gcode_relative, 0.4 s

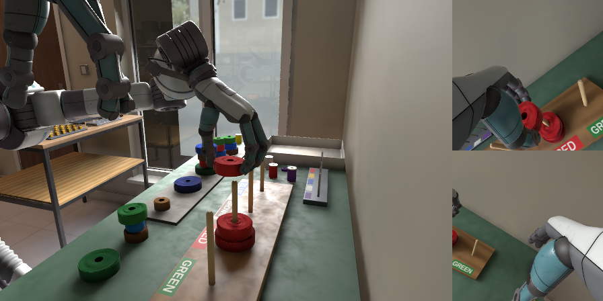R 785 -230 1214, 0 0 -100, 100 0 0, 119, tips 21 -14 152, 30 130 154, 6 130 155. L 870 65 1051, -1 0 -100, -100 10 1, 58, tips 21 -16 153, 30 -94 154, 5 -96 155. Base. Camera 1054 -468 1246, -32 90 -29, 94 33 -1

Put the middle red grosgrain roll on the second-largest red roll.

T2 G91 G1 X7.9 Y-7.6 Z-1.6 A0.0 B0.0 C0.0 S43.3
